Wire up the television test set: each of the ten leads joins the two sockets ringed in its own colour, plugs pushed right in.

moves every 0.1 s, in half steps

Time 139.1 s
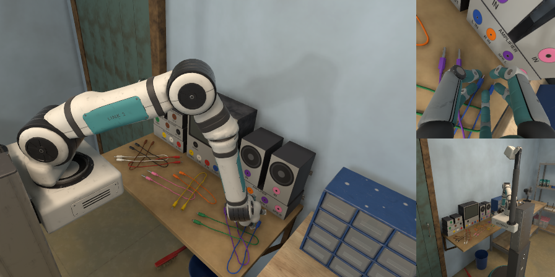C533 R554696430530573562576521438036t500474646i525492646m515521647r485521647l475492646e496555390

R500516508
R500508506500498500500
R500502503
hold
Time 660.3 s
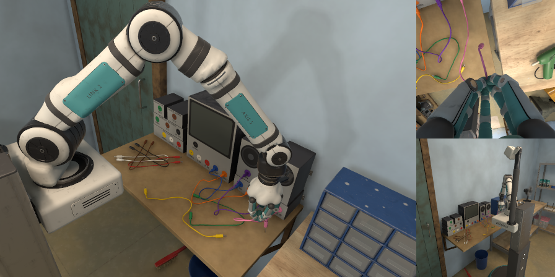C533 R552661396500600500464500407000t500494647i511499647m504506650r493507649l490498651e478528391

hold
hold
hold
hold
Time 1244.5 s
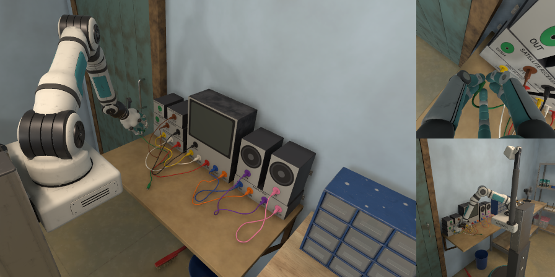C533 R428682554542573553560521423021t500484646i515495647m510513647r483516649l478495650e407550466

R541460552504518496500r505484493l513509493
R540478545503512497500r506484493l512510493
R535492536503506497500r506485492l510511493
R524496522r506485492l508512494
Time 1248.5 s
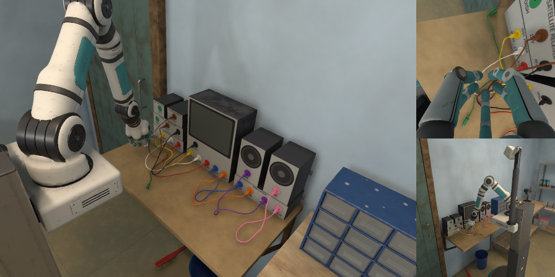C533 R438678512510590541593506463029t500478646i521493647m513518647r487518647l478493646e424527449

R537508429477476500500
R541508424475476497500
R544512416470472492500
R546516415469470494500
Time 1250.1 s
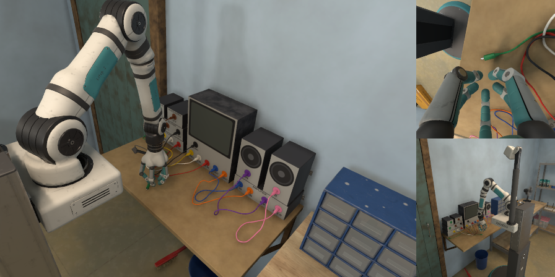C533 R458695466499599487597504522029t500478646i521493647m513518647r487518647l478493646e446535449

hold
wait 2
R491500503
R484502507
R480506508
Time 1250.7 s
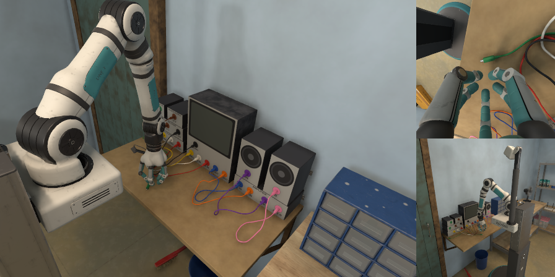C533 R456696467499599487598504522029t500478646i521493647m513518647r487518647l478493646e445536450

R479508509
R479510509
R481512510500498500500
R483516508
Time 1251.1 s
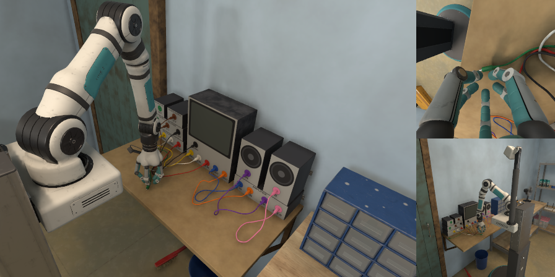C533 R452698470499599486597504522029t500478646i521493647m513518647r487518647l478493646e442538453

R484520507500500500500
R489522503
R494522503
R497520500
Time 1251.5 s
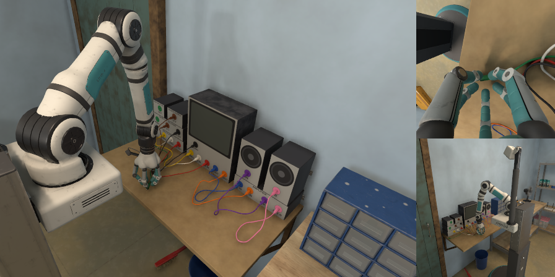C533 R449703472499599486597504522029t500478646i521493647m513518647r487518647l478493646e441542457

R500516497
R500516497
R500514497
Rl501500500
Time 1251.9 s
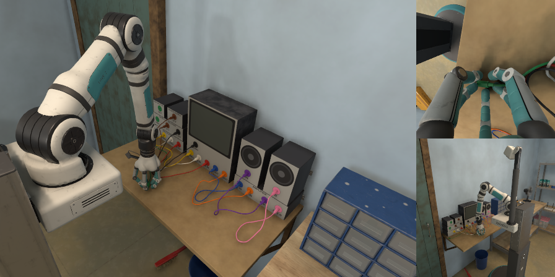C533 R449706472499599486597504522029t500478646i521493647m513518646r487518647l476492647e442545459

Rt500501500i498501500m499499500r501499500l501500500
Rt500505500i495502500m497496500r503496500
Rl501500500
Rt500505500i495502500m497496500r503496500l501500500
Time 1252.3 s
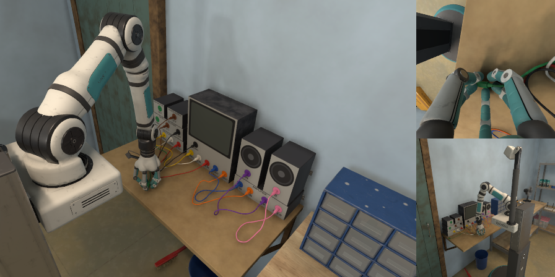C533 R449707472499599486597504522022t500481646i517494647m511516647r488516647l475492647e442545459

Rt500505500i495502500m497496500r503496500l501500500
Rt500505500i496502500m498496500r503496500
Rt500505500i501501500m501500500r503496500
Rt500505500r503495500
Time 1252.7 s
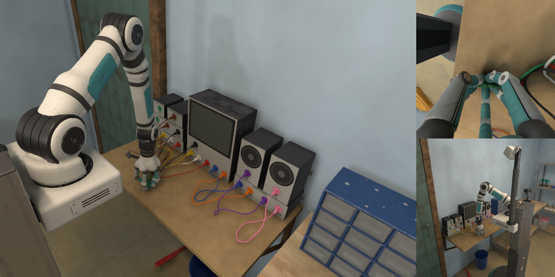C533 R449707472499599487597504523014t500487647i513495647m508514647r491512647l475492647e442545459

Rt500503498i494503497m497494497r504495497l507502497
Rt500510493i482506490m490485490r510486489l518506491
Rt500517487i473509481m484477482r515478480l527509484
Rt500519486i473510479m483476480r516476478l529510481
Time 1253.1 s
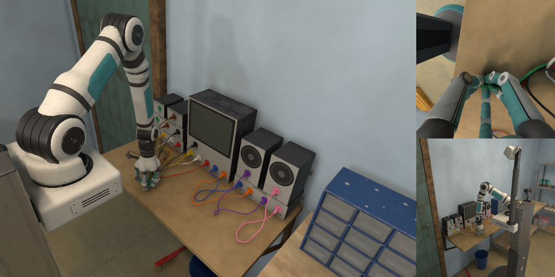C533 R449707472499599486597504522008t500488645i510495645m507511645r494510646l477492646e442546459

Rt500519488i475509481m485479483r515477480
Rt500518488i476509482l528509482
Rm486481484
hold
hold
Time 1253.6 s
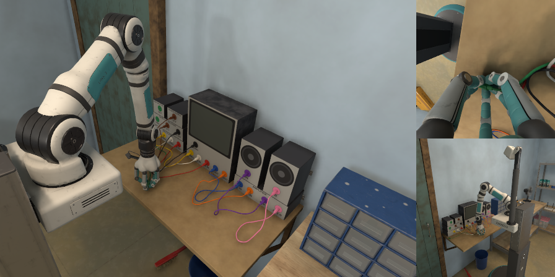C533 R449707472499599486597504522007t500489645i510496645m506510644r494510645l478492646e442546459

R499496499
R494490497504500499500
R483478491513502499500r514477480l526509483
R469468488521504499500i478506484m486484485r512475480l519508488
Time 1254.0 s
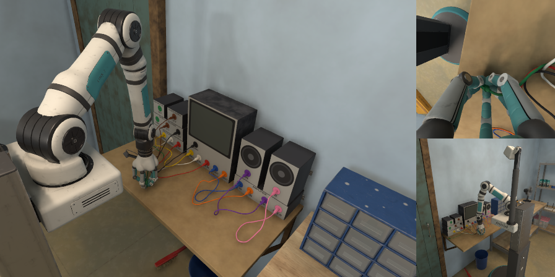C533 R446704471499600492598502522006t500489645i508497644m506508644r495511645l483493643e440543457

R451468489518506499500t500512492i485504490m490490491r508480486l511506493
R434476489511508497500t500512493i484506489m491490492r507481487l510506494
R427488493507512499500i484506489
R425494500503514500500t500513492m491487489l511507494
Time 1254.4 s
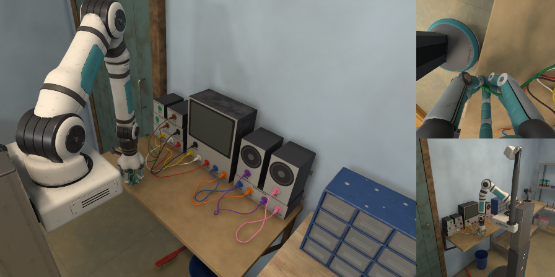C533 R432700470500600500599500514006t500489645i508497644m506508644r494511646l482493644e430536456

R425496503500516500500
R425498506500516500500
R426496510500516500500
R428496514500518500500
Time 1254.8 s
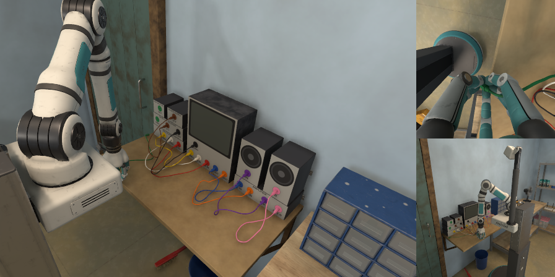C533 R415699472500600500600500502006t500489645i508496644m506508644r494511645l482493644e417536457

R429496516500518500500t501513492r508480486l511508494
R428496514500518500500
R426494513500516500500
R426496507500516500500
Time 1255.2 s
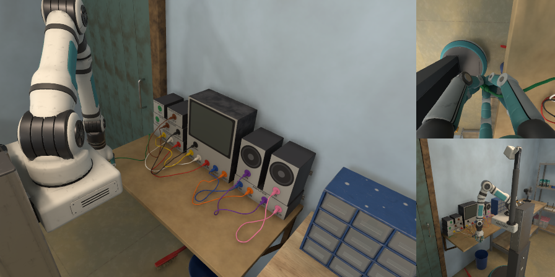C533 R399699476501600499599499488006t500489645i508496644m506508644r494511645l482493644e404536456

R425496503501516501500t501514492l510508494
R425498497501514501500t501514492
R427498493501512501500t501514492
R425498489500510500500t502514491r508479486
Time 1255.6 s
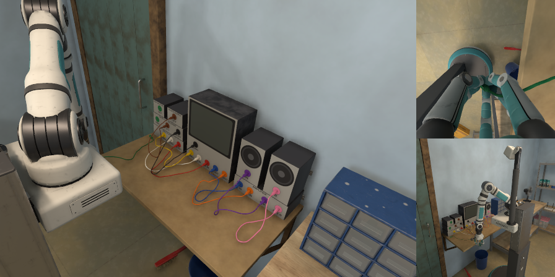C533 R382698475501600500598499478006t500489645i508496644m506508644r494511646l482493644e391536454

R425498483500508500500t502514491
R427500479501506501500t502514491
R430500479501504501500t502514492
R434498478t502514491
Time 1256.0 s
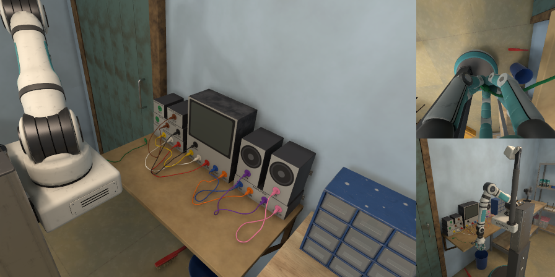C533 R365699471501600500597499474006t500489645i508496644m506508644r494511646l482493644e380537449

R445498478t502514491l509508495
R458500482t502514491r507479485
R475500488t502514491
R489498494499500501500t502514491
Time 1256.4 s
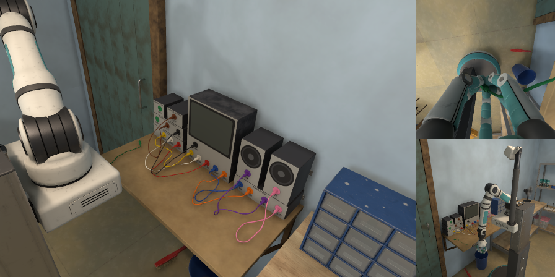C533 R357699468501600500597499474006t500489645i508496644m505508644r494511645l482493645e373538445

Rt502514491
Rt502514491
Rt502514491
Rt503514491m491488490
Rt503514491
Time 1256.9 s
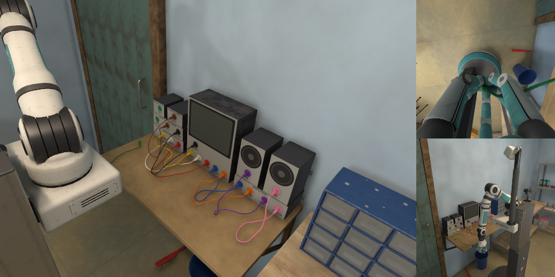C533 R357699468500600500597500474006t500489645i508497644m505508644r494511645l482493645e373538445

Rt503514491
Rt503514491
Rt503514491l509509495
Rt503514491
Rt503514491r507478485
Rt503514491
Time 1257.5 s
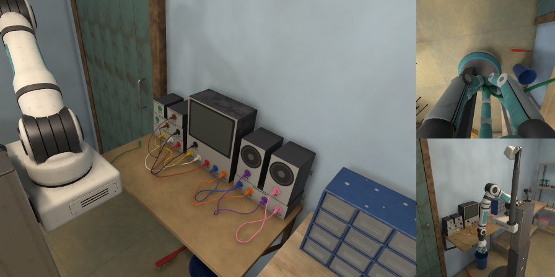C533 R357699468500600500597500474006t500489645i508497644m505508644r494511645l482494645e373538445

Rt503514491
R503498500t503514491
R507494502t503514491
R515486505500498500500t503514491
R527476508500494500500t503514491
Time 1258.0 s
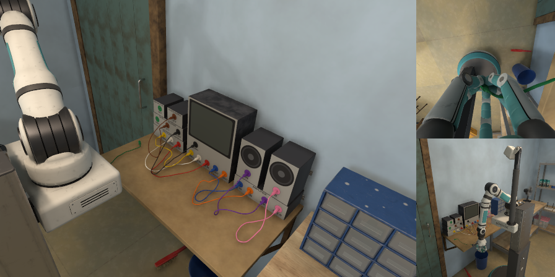C533 R359697469500600500597500475006t500489645i508497644m505508644r494511645l482494645e375537445

R538470511500484500500t503514491
R546466511500474500500t503514491
R552466508500468500500t503514491l508509495
R554470507500464500500t503514491
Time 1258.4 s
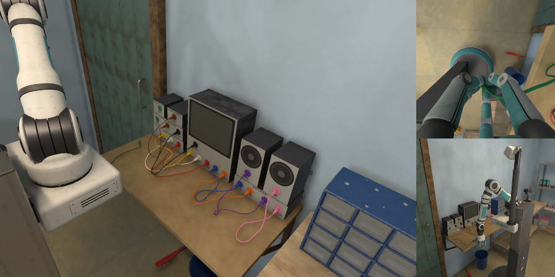C533 R370690471500600500600500495006t500489645i508497644m505508644r494511645l481494645e383530444

R554474504501460499500t503514491
R552478502501456499500t503515490i483506488m490486489r508477484l510509494
R552482502500456500500t503516489i482507487m490485488r509476483l511509493
R555484500499456499500t503518487i479507484m488483485r510474480l514510491
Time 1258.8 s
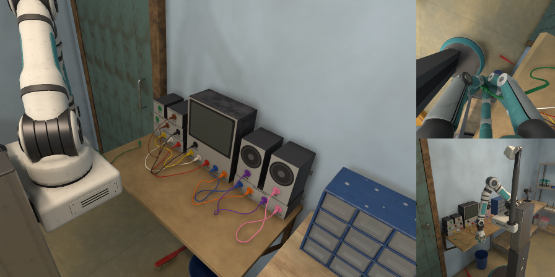C533 R381685472500600500596500528006t500489645i508497644m505508644r494511645l482494645e392526443

R557486501499454499500t504520486i477508482m487481483r512473478l517511489
R555490500500454500500t504519487l516511490
R554492501500454500500t504519486
R555494500500454500500t504519486
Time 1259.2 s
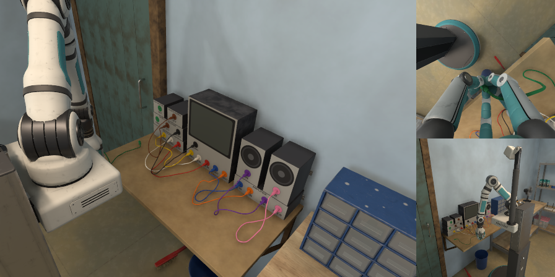C533 R393683473500600500580500560005t500490645i508497644m505507643r494511645l482494645e400524443

R555498500500456500500t504519486
R555500500500456500500t504519486r511472478
R555504500500456500500t504519486
R555508500501456499500t504519487
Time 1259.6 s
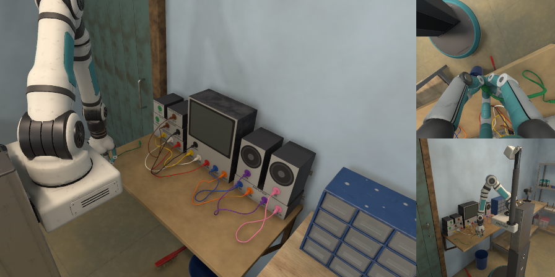C533 R406684473500600500556500583005t500490645i508497644m505507643r494511645l482494645e408523445

R555512497501458499500t504519487
R555516497499460499500t504519487
R555520497499462499500t504519486l515511490
R554524498500462500500t504519486
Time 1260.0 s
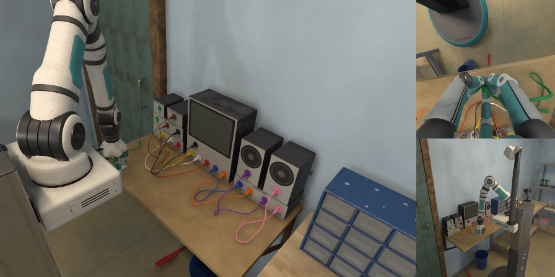C533 R418689473500600500528500596005t500490645i508497644m505507643r494511645l482494645e416526448

R555526497500466500500t504519486
R555526497501470499500t504519486
R557526495501474499500t504519486
R558526497500478500500t505519486
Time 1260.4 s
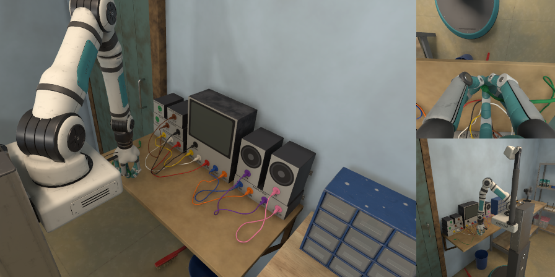C533 R430695473500600500507500600005t500490645i508497644m505507643r494511645l482494645e425532453

R559524498500484500500t505519486
R558522497500490500500t505519486
R551518495t505519486
R544512497t505519486
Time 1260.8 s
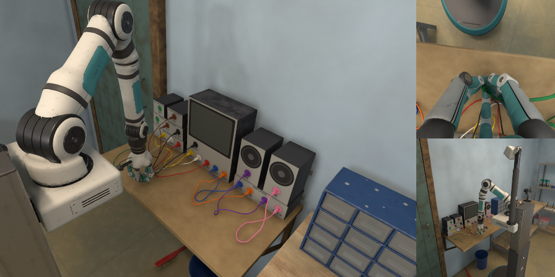C533 R443700473500600500500500600005t500490645i508497644m505507643r494511645l482494645e436537455

R530506496t505519486r511472477
R517502498t505519487
R509504497t505519487
R503510497t505519486
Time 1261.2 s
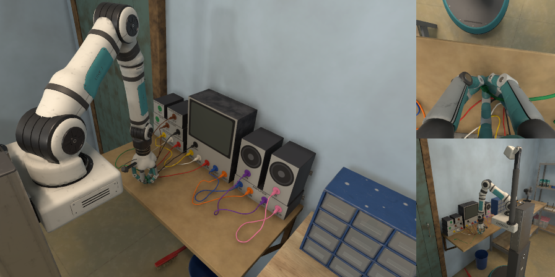C533 R446702473500600500500500600005t500490645i508497644m505507643r494510645l482494645e439538455

R500514497t505519487l514512491
R499512499t505519487
R500508497t505519487
Rt505519486
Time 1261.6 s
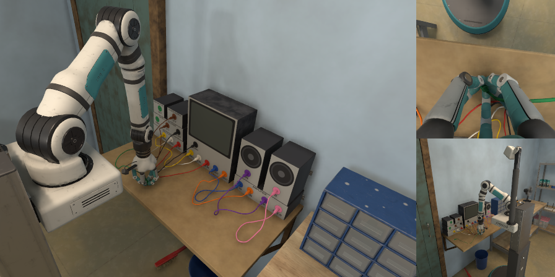C533 R446704473500600499500501600005t500490645i507497644m505507643r494510645l482494645e440541456

R500498497t505519486
Rt505519486
Rt505519487l515511491
Rt505519487
Rt505519487
R499498496t505519486
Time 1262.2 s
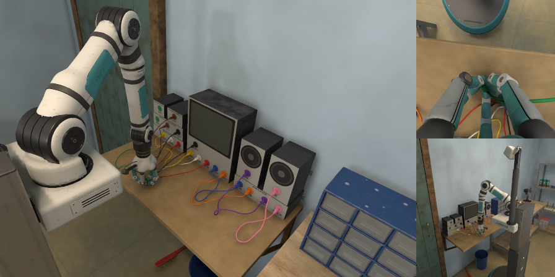C533 R446704473500600500500500600005t500489645i507497644m505507643r494510645l482494645e440541456

Rt505519486
Rt505519486
Rt505519486
Rt505519487
Rt503515490i483506487m490486488r511479484l511508493
Rt501505497i494502496m496495496r503492495l504503498
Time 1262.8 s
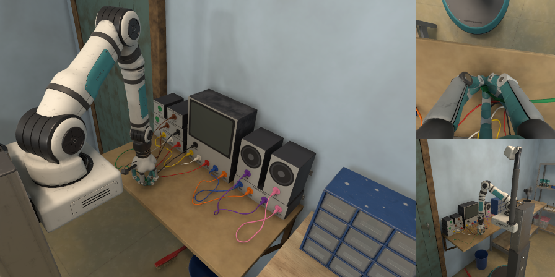C533 R446704473500600500500500600005t500489645i508497644m505507643r494511645l482494645e440541456

Rt500499500i501500500m500501500r499500500l499500500
hold
Rt500500499m500500499r500500499
Rt500500499i500500499m500500499r500500499l499500499
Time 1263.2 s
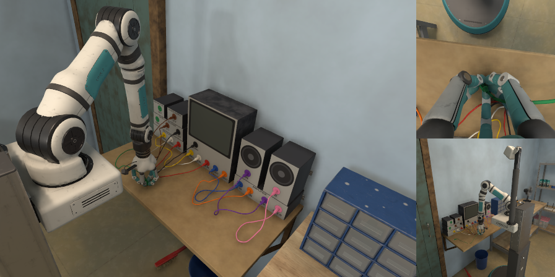C533 R446704473500600500500500600010t500487645i510496645m506510644r493513646l480493646e440541456

Rt500498499i502499499m501501499r499501499l497500499
Rt500493500i508497500m505506500r495505499l492498500
Rt500489501i512496501m507509502r493508500l489497501
Rt500490502i511497502m507509503r494507501l492497502
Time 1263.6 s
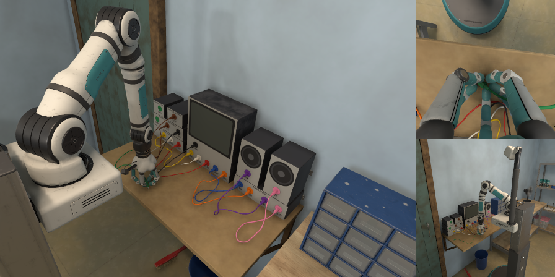C533 R446704473500600500500500600022t500481645i516494644m510514644r489517645l474492645e440541456

Ri508498502l497499501
Rm503504501
Rl502501501
Rt500499500l502501500
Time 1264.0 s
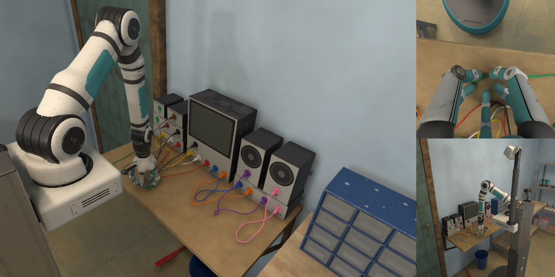C533 R446704473500600500500500600035t500475647i524492646m515521646r486521646l471491646e440541456

R499496499i501500500r499500501
R499494499l502500500
R500492497
R500488497l502500500
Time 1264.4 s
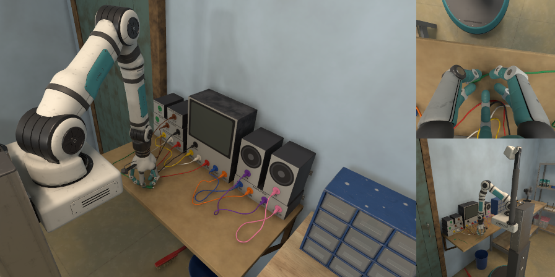C533 R446703473500600500500500600036t500474647i524492646m515521646r485521647l473491647e439540456

R500480497l502501500
R500464497l502501500
R500452497
R500446497
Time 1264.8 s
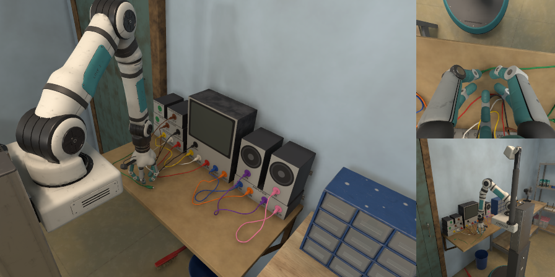C533 R446696473500600500500500600036t500474647i524492646m515521646r485521647l475492647e438534452

R500448497
R501466499
hold
hold
